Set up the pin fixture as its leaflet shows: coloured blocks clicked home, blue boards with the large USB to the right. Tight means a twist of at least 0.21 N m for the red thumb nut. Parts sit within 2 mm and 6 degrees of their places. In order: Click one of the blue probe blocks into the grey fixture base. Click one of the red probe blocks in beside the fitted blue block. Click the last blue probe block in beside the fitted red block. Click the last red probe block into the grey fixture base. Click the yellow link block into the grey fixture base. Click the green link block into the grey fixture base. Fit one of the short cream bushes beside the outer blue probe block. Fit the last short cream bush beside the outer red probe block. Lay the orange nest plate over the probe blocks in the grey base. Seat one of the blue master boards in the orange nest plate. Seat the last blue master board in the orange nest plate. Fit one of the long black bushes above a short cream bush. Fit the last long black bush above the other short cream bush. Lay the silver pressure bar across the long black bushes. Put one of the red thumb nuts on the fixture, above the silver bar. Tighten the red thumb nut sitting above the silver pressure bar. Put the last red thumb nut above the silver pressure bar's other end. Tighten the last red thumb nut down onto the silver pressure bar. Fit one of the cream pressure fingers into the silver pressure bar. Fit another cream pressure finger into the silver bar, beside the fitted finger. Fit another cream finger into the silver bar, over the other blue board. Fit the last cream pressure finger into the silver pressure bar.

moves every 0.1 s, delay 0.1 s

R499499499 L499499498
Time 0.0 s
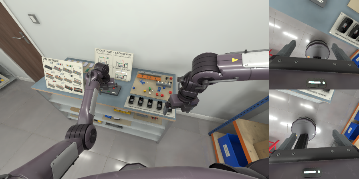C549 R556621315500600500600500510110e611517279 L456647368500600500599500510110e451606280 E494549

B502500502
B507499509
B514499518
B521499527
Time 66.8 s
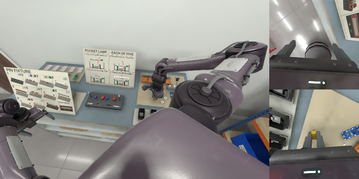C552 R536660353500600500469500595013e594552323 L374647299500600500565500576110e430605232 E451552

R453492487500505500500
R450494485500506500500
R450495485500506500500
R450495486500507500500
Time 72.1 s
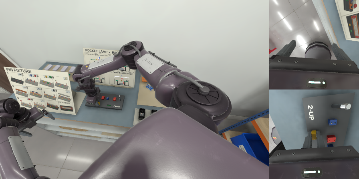C552 R437664345500600500512500599013e504562343 L375647299500600500565500576110e432606231 E451552

hold
hold
hold
hold
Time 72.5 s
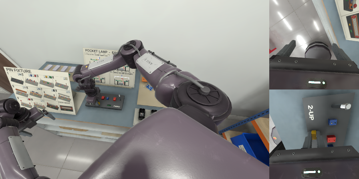C552 R437664345500600500512500599015e504561343 L375647299500600500565500576110e432606231 E451552

hold
hold
R500500499
hold
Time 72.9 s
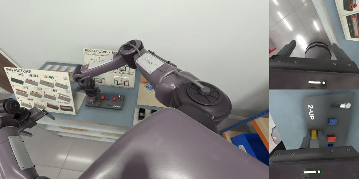C552 R437664345500600500512500599022e504561343 L374647299500600500565500576110e431606231 E451552

hold
R501499499
R501497499
R501490499
R501481499
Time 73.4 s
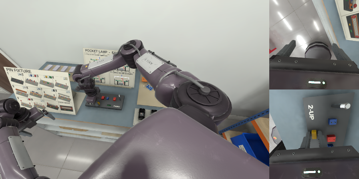C552 R437662345500600500512500599022e504560343 L374647299500600500565500576110e431606231 E451552

R504471500
R510466500500500500522
R524468503e522478510
R538475505500499500500e533477512 Le498498501
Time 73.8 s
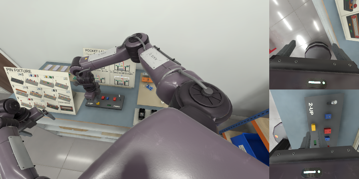C552 R442649346500600500512500599022e512553347 L375647299500600500565500576110e432606231 E451552

R547485506500497500500e542485512
R551493507500496499500e543492509
R552498508500496499500
R552500507500496500500
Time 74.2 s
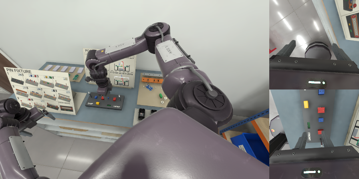C552 R460645349500600500508500600044e526549350 L374647299500600500565500576110e431606231 E451552

R552501506500495500500
R551500506500494500500
R551500507500494499500
R552501507500494499500
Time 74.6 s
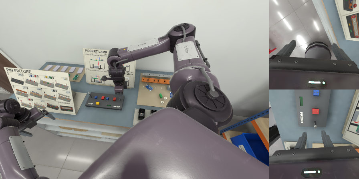C552 R486646353500600500499500600044e554549349 L374647299500600500565500576110e431606231 E451552

R551501507500494500500
R551500507500495500500
R551500507500495499500
R551501506500494499500
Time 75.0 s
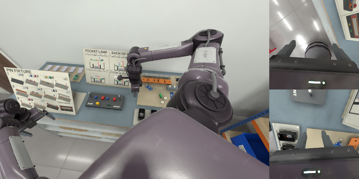C552 R506647356500600500491500600044e571551343 L374647299500600500565500576110e431606231 E451552

R551501507500494500500
R551500507501495500500e536508469
R551501507501496500500e531508469
R551503506500496499500
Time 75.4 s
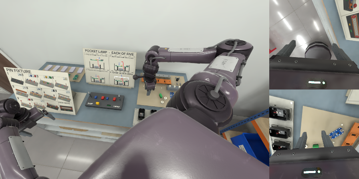C552 R531647360500600500482500598044e592555326 L374647299500600500565500576110e430606231 E451552

R549506507500497499500
R546510506500497500500e515494480
R536516505e508492489
R525521503
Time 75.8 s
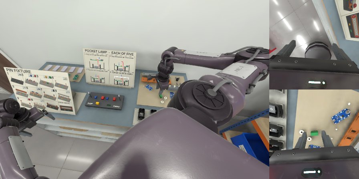C552 R549651363500600500478500598044e598554317 L374647299500600500565500576110e430606231 E451552

R512520501
R504516499
R501508499
hold
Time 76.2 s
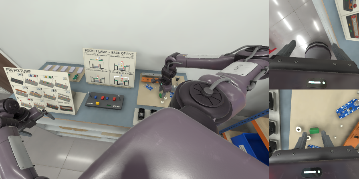C552 R554659364500600500478500598044e599553317 L373647299500600500565500576110e430606231 E451552

R500499498
hold
R500499499
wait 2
R499499499
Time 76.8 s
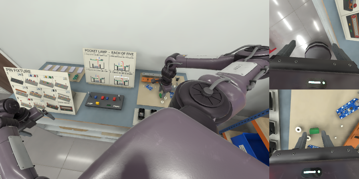C552 R553659364500600500478500598044e598553317 L374647299500600500565500576110e430606231 E451552

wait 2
R500499499
hold
R500502499500499500500
R500509499500498500500
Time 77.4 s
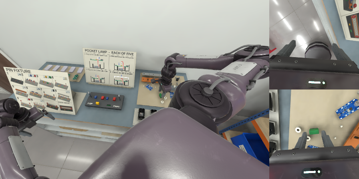C552 R553659364500600500478500598044e598553317 L374647299500600500565500576110e430606231 E451552

R500514499
R501515498
R501512498
hold
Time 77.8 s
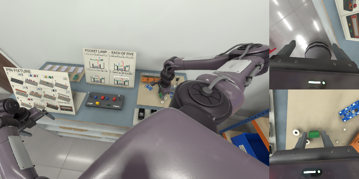C552 R553665364500600500476500597044e596553320 L374647299500600500565500576110e430606231 E451552

hold
R500498498501500500460
R500499499501500500460
R500499499500500500460
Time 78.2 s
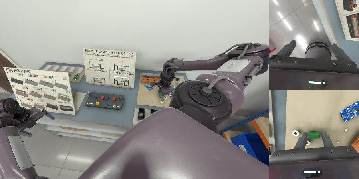C552 R553666364500600500476500597044e596553321 L374647299500600500565500576110e430606231 E451552

hold
hold
R500499499500500500468
hold
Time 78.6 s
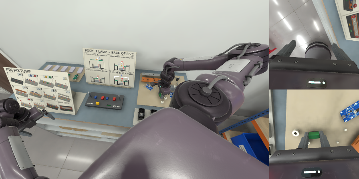C552 R553666364500600500476500597031e596553321 L374647299500600500565500576110e430606231 E451552

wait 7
R500499498
hold
hold
hold
R498490497
R494482496500499500500
R482481491500497500500
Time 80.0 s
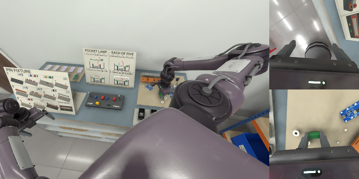C552 R552664363500600500476500597031e597552319 L374647299500600500565500576110e430606231 E451552

R470484486500494500500e494503507
R459488483500489500500e488505515
R452491480500485500500
R450494479500482500500
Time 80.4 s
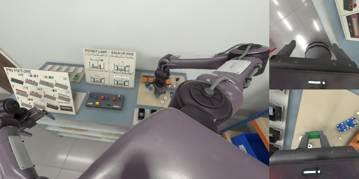C552 R538658358500600500464500593031e593554325 L373647299500600500565500576110e430606231 E451552

R450495479500479500500
R449495480500477500500
R449494482500477500500
R448494484500476500500
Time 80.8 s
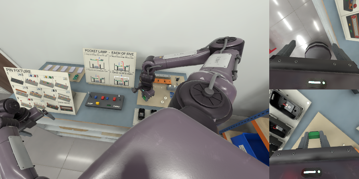C552 R518656350500600500439500580031e583553335 L374647299500600500565500576110e430606231 E451552

R448494486500475500500
R447495488500475500500e447497525
R446495491500477501500e445494520
R446494495500478501500e444496514
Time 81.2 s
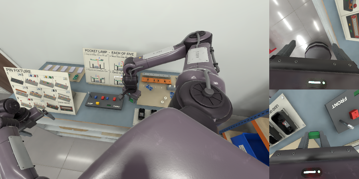C552 R495654344501600500414501552031e562553347 L374647299500600500565500576110e431606231 E451552

R447494496500480500500
R447496496500482500500
R449498497500485501500
R456503498500490501500
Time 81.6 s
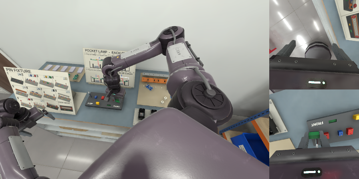C552 R472652343501600500403501523031e538552351 L374647299500600500565500576110e431606231 E451552

R466508498501494500500
R481513498
R494514499
R500509499500500501500
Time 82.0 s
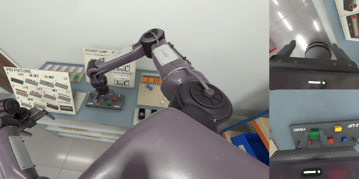C552 R457656343501600500401501512031e523554350 L374647299500600500565500576110e432606231 E451552

hold
hold
hold
hold
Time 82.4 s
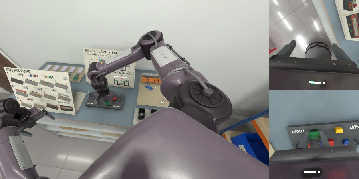C552 R457658343500600500401500512031e522555350 L374647299500600500565500576110e431606231 E451552

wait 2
R501502500
R501505500
R500507499
R500506499
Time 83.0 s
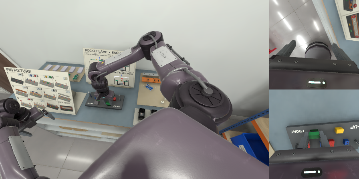C552 R457660343500600500401500512031e522556350 L374647299500600500565500576110e431606231 E451552

R501506498
R501505498500501500500
R500503499
hold
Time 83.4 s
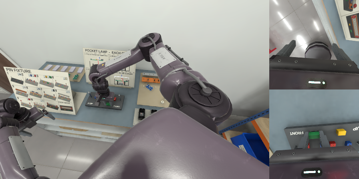C552 R457662343500600500401500513031e522557350 L374647299500600500565500576110e431606231 E451552

R500499499
hold
R500499499
R500502499
R501505499
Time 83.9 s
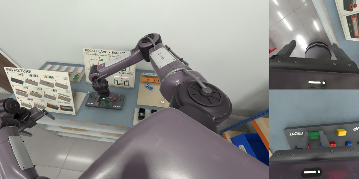C552 R457663343500600500401500513031e521558350 L374647299500600500565500576110e431606231 E451552

R501506499
R501507499
R501508499
R501509499e493503498
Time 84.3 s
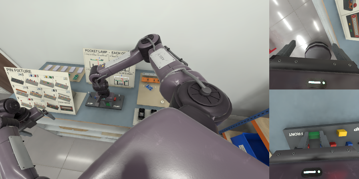C552 R456664344500600500401500513031e520558350 L374647299500600500565500576110e431606232 E451552

Re495502499
hold
R501505499
R501501499
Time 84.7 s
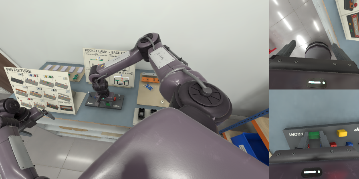C552 R456664344500600500401500513031e520557350 L374646299500600500565500576110e430606232 E451552

R501498499
R500496499
R500495499
hold
